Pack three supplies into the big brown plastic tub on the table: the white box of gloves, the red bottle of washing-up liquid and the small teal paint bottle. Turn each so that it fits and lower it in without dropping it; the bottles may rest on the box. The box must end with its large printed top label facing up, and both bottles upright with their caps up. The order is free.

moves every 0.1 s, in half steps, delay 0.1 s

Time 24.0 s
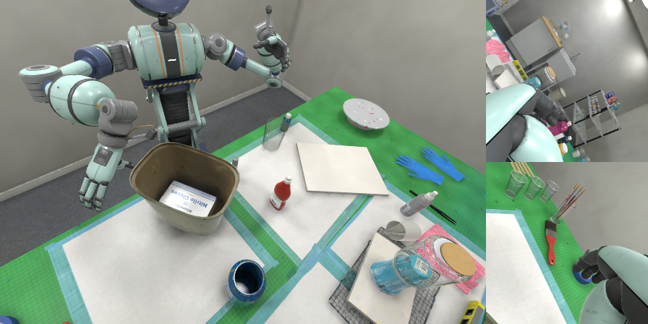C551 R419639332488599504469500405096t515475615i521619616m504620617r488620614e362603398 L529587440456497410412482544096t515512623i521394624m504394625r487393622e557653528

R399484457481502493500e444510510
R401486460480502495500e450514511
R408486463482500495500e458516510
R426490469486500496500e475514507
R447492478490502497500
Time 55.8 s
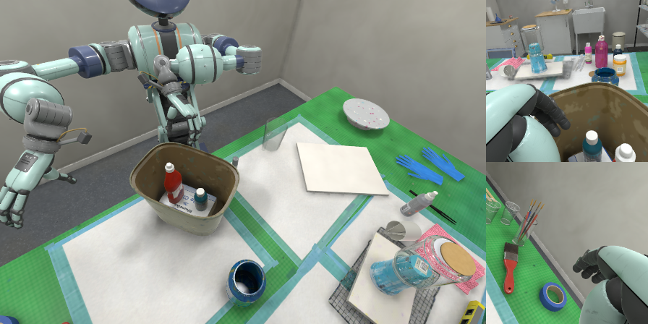C551 R389634317494599484467483407096t515475615i521619616m504620617r488620614e336606405 L458634383486589458409505542067t515494625i521412625m504412626r487412622e511598456

L505496525
hold
hold
L498498502
hold
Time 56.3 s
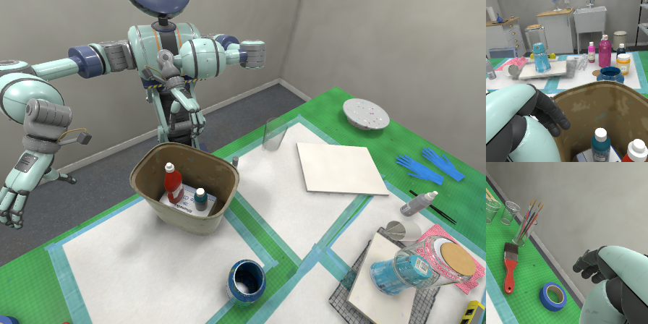C551 R388634316494599484467483407096t515475615i521619616m504620617r488620614e336606405 L460634387486590458409505542067t515494625i521412625m504412626r487412622e514594459

L497498504
hold
hold
hold
hold
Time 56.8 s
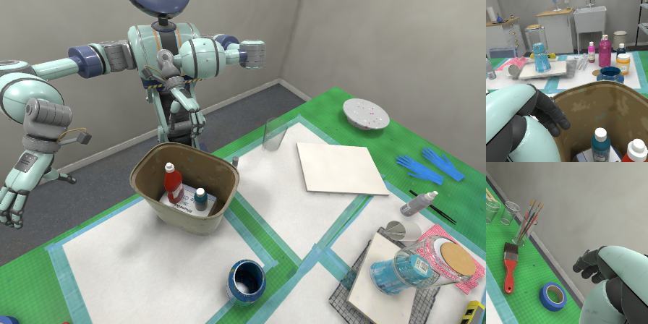C551 R388634317494599484467483407096t515475615i521619616m504620617r488620614e336606405 L459633387486590458409505542067t515494625i521412625m504412626r487412622e514594459

hold
hold
hold
hold
hold
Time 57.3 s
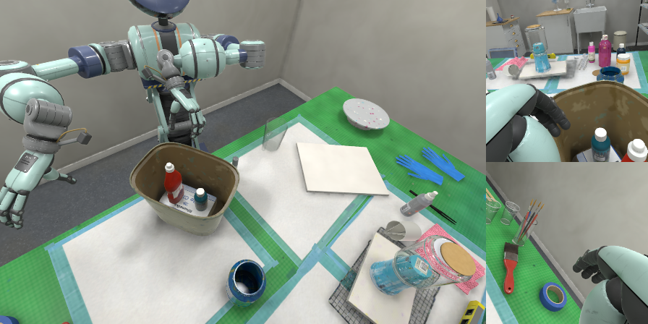C551 R388634317494599484467483407096t515475615i521619616m504620617r488620614e336606405 L459633387486590458409505542067t515494625i521412625m504412626r487412622e514594459

done
